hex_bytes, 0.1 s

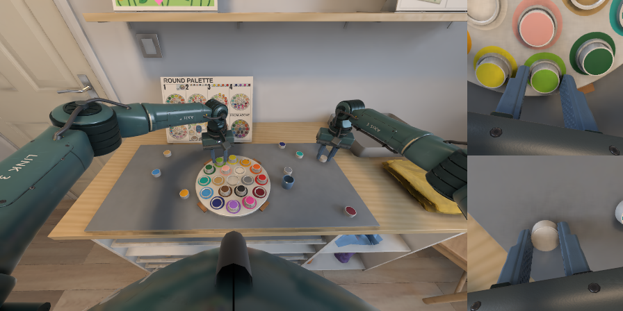R 375 447 467, 0 100 -1, -94 0 34, 28. L -57 440 448, -1 100 0, -98 -1 -18, 35. Base. Head 0 43. Camera 1308, 0 68 73, 100 0 0

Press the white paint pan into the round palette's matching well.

8418637A7800800800FE58008008008008008009EB800800800800800
